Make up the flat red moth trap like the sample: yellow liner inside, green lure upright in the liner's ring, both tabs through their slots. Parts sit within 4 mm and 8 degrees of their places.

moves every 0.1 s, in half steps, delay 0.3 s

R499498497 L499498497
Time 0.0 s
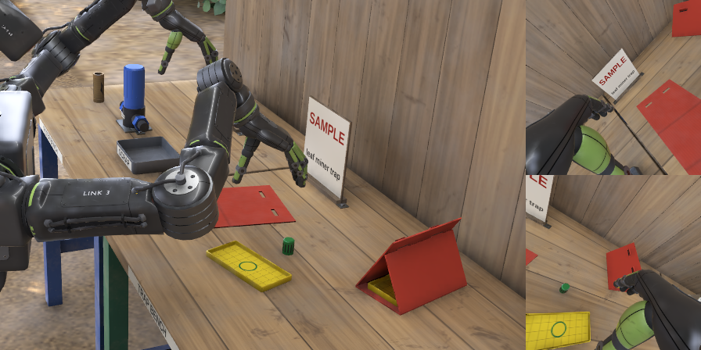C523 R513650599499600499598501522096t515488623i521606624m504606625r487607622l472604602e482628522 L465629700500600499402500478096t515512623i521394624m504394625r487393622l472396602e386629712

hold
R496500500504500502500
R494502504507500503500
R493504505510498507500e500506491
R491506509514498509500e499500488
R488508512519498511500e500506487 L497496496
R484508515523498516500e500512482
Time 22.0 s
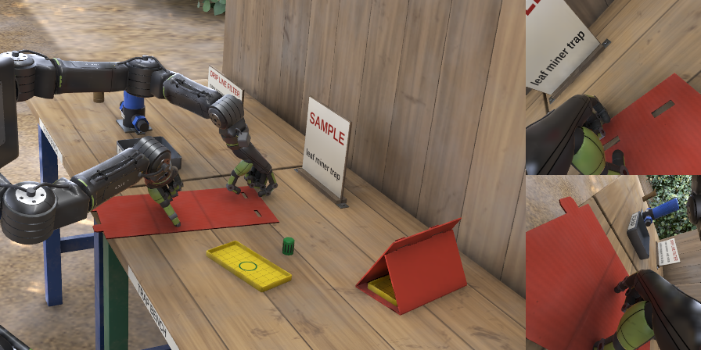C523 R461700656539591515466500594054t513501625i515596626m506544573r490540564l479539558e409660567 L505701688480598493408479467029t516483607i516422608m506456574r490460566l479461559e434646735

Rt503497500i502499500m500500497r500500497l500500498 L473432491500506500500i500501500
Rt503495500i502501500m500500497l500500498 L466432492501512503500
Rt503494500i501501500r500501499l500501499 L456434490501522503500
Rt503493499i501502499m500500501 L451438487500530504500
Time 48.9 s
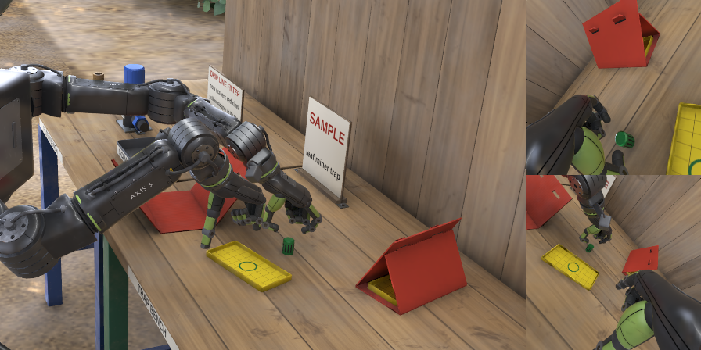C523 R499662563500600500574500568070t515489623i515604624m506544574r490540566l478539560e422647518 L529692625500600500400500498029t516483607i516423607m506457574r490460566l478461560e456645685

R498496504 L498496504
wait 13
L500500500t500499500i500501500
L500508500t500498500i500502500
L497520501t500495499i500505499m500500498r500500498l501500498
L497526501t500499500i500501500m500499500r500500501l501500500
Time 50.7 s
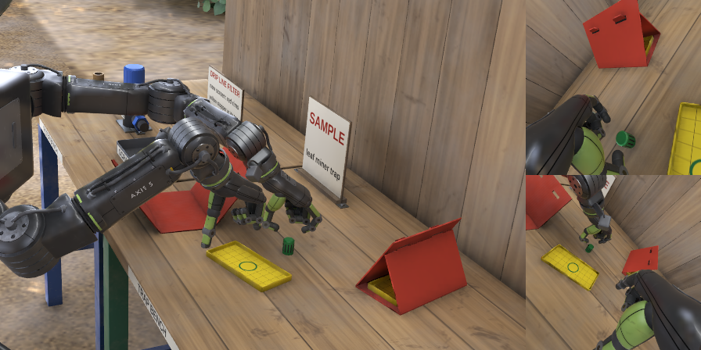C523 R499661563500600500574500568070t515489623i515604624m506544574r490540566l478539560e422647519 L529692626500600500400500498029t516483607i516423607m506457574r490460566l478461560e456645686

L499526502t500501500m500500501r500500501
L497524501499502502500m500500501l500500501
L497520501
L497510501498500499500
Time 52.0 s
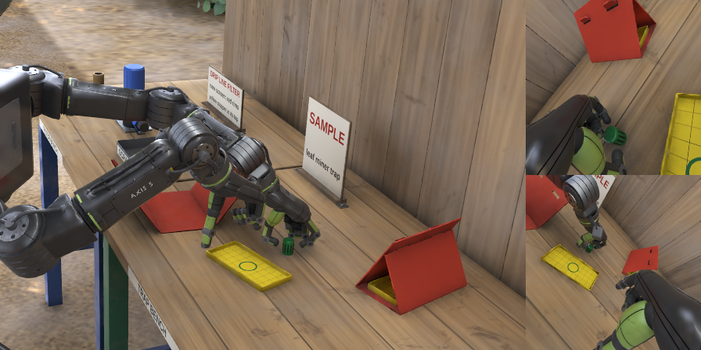C523 R499661563500600500574500568070t515489623i515604624m506544574r490540566l478539560e422647519 L529700625500600499400500499026t516482606i516425607m506456574r490460566l479461560e455649685

Lt500499500i500505500
Lt500497500i500505500
Lt500497500i500505500
Lt500496500i500505500
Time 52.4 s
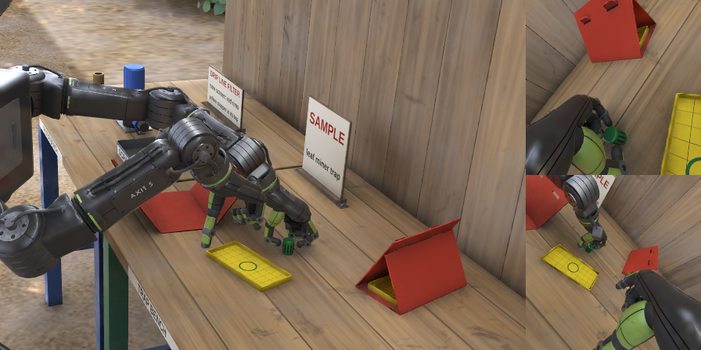C523 R499661563500600500574500568070t515489623i515604624m506544574r490540566l478539560e422647519 L529700625500600500400500499019t517477606i517430607m506456574r490460566l479461560e455649685

Lt501496500i501505500
Lt500501500i500501500
Lt500499499i500502499m500500499r500500499l500500499
Lt500496498i501504497m500500497r500500497l501500497
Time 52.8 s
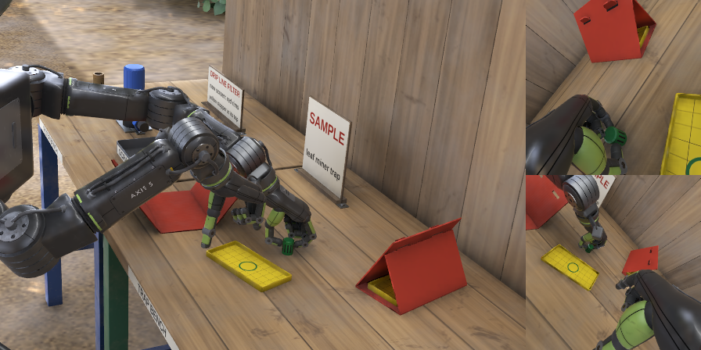C523 R499661563500600500574500568070t515489623i515604624m506544574r490540566l478539560e422647519 L529700625500600500400500499012t517474607i518437608m506456574r490460566l479461560e455649685

Lt500494498i501505497
Lm500500497r500500497l501499497
Lt500495498i501507497m500500497r500500497l501500497
Lm500500497r500500497l500500498
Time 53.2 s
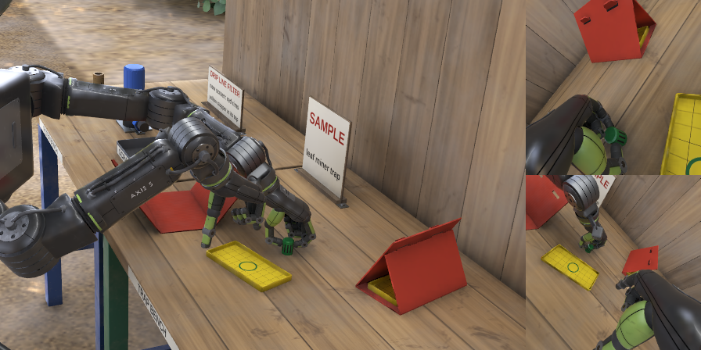C523 R499661563500600500574500568070t515489623i515604624m506544574r490540566l478539560e422647519 L529700625500600500400500499011t517473606i518438608m506456573r490460565l479461558e455649685

Lm500500497r500500497l500500498
hold
Lm500500497r500499497l500499498
hold
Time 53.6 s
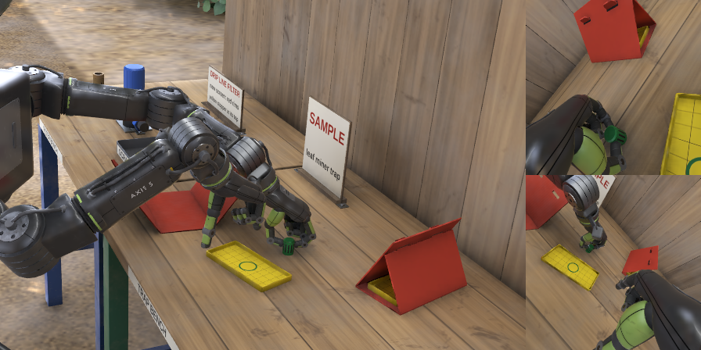C523 R499661563500600500574500568070t515489623i515604624m506544574r490540566l478539560e422647519 L529700625500600500400500499009t517471606i518437608m506456568r490460561l479461555e455649685

Lm500500497l500499498
Lm500499498r500499498
hold
hold
Lm500499499r499498499l500499499
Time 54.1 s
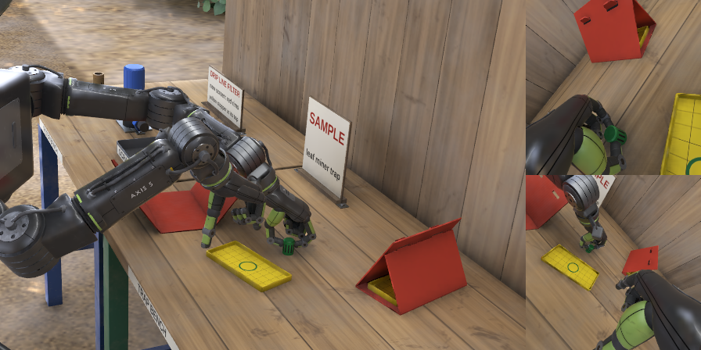C523 R499661563500600500574500568070t515489623i515604624m506544574r490540566l478539560e422647519 L529700625500600499400500499009t518471607i518437608m506456564r490459557l478459552e455649685

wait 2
R500502509 L499478502
R502508519 L496456503
R501514530 L493432505500502500500
R502518537 L486420511500504500500e498462517
R507522546 L473418523500504500500e495460533
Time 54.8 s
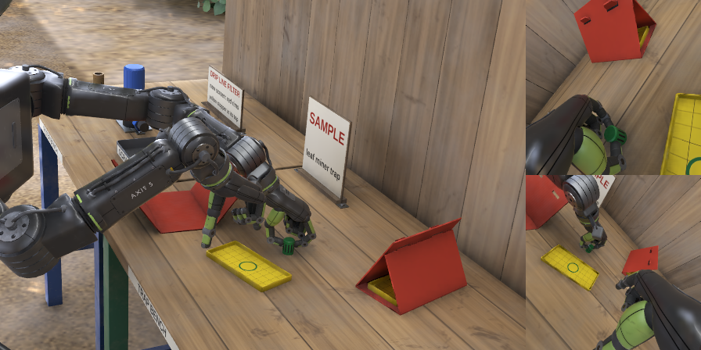C523 R500662564500600500574500567070t515489623i515604624m506544574r490540566l478539560e422647519 L529699625500600500400500499010t518471607i518437608m506455563r490457556l478458551e455649685

R509524551 L461426535500504500500e492466545
R507530554 L450444545502506501500e486478557
R509526555 L443452548500508500500
R509528555 L440464551499508502500
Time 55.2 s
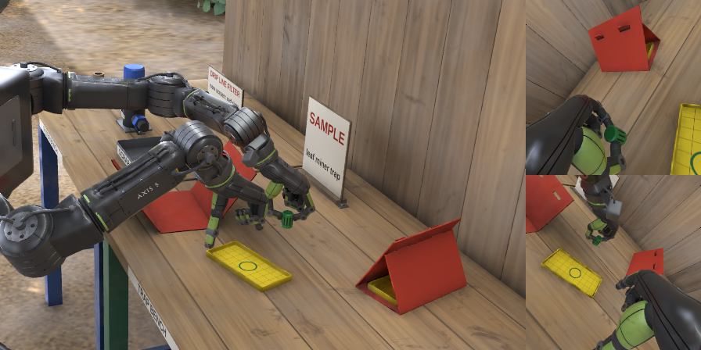C523 R501666571500600500574500568070t515489623i515604624m506544574r490540566l478539560e424649522 L526683628500600499400500501010t518471607i518437608m506455563r490457556l478458551e455641690

R507530554 L439472553501506503500
R507526554 L439472553500506500500
R507528554 L437474552500506500500e462488566
R509528555 L437474552501506503500
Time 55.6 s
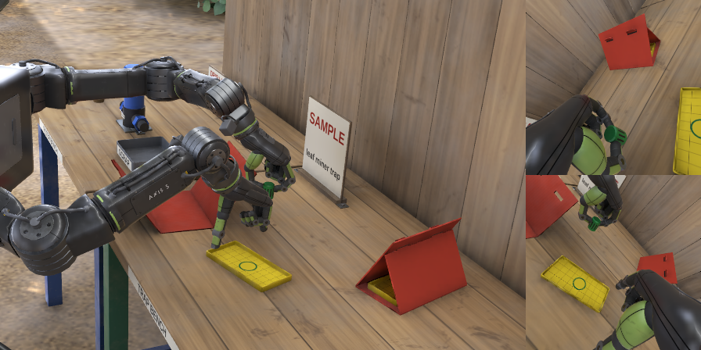C523 R503672583500600500574500568070t515489623i515604624m506544574r490540566l478539560e427651528 L515673638500600500400500506010t518471607i518437608m506455563r490457556l478458551e450637705

R508528553 L437472552501506503500
R507526550498498499500e513502537 L438470550499508502500
R508532544e510502534 L438474550499508502500
R505532531 L441472549500506500500
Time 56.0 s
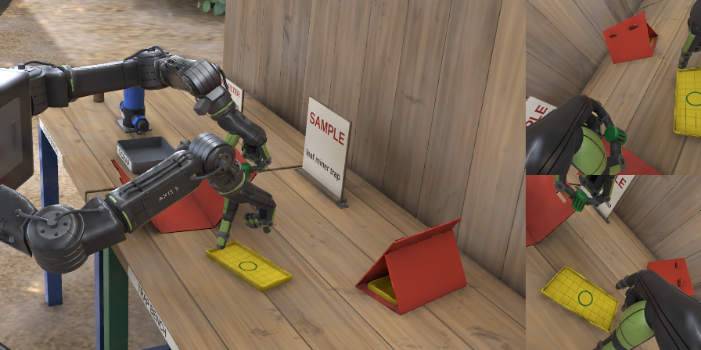C523 R505678594500600500574500568070t515489623i515604624m506544574r490540566l478539560e430655536 L503668648501600500400501510010t518471607i518437608m506455563r490457556l478458551e442635719

R500534518 L442474546502506501500
R499528506 L451478536
R499520502 L465484527501504503500
R498510499 L482490514
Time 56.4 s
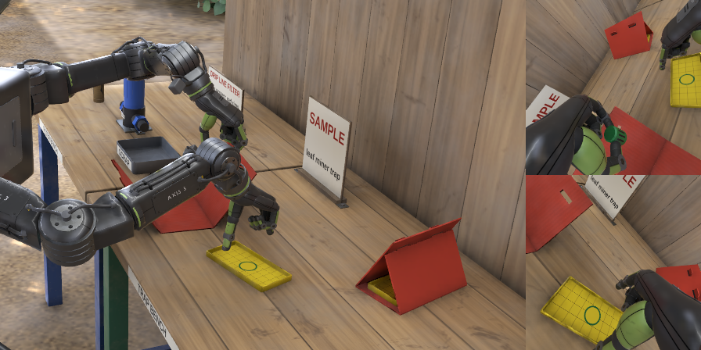C523 R507686605500600499573501568070t515489623i515604624m506544574r490540566l478539560e432656543 L489662661500600499401500515010t518471607i518437608m506455563r490457556l478458551e431634731

L494496504500500500500
hold
L499498497500500500500
hold
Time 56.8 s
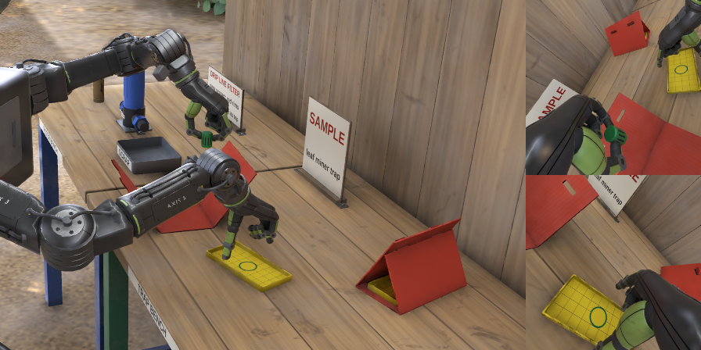C523 R507691606500600499573501568070t515489623i515604624m506544574r490540566l478539560e432659544 L481659667499600500402499518010t518471607i518437608m506455563r490457556l478458551e424634737

hold
L497496496
R497496496
hold
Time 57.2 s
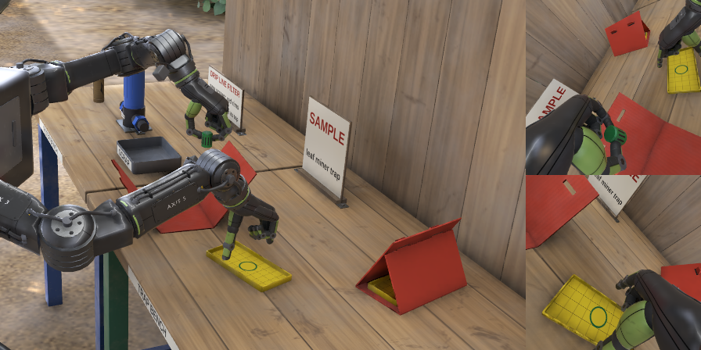C523 R507691606500600499573500568070t515489623i515604624m506544574r490540566l478539560e432659544 L481659667499600500402500518010t518471607i518437608m506455563r490457556l478458551e424634737

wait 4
Ri501501500m500500501
Ri503501500m499502515
Rt500499500i506501501m498519539
Ri507501500m499543546
Rt500499500m501553532
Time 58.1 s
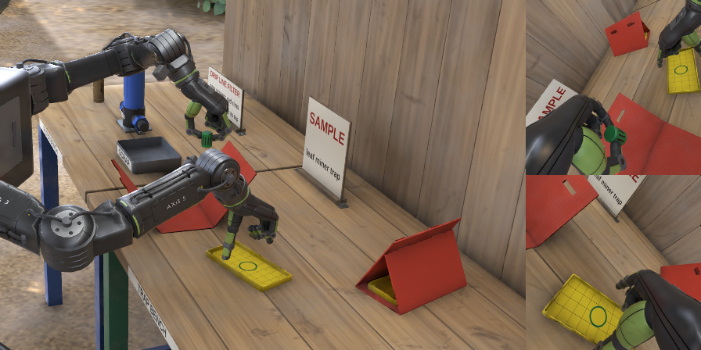C523 R507691606500600499573500568070t515489623i515604624m506544574r490540566l478539560e432659544 L481659667499600500402499518010t518471607i518437608m506455563r490457556l478458551e424634737

Ri503501500m502541512
Rm501524501
hold
Rt500502501i500498501m500500499
